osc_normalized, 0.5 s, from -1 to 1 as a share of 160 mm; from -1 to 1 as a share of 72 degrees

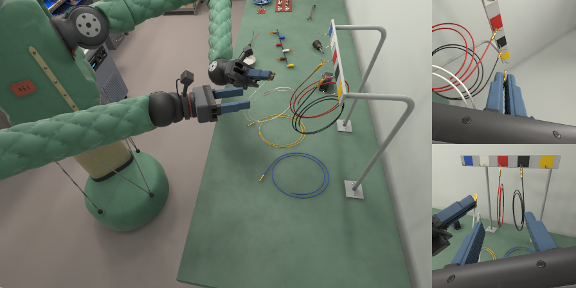R 726 425 320, 46 89 -8, 88 -43 22, 59. L 703 542 315, 92 12 37, -19 -67 71, 5. Camera 1102 114 764, -54 30 -79, 60 79 -11

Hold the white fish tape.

[-0.287, 0.334, -0.281, -0.110, 0.105, 0.000, -0.08, 0.143, 0.495, 0.278, -0.163, -0.130, -0.157, 1.00]
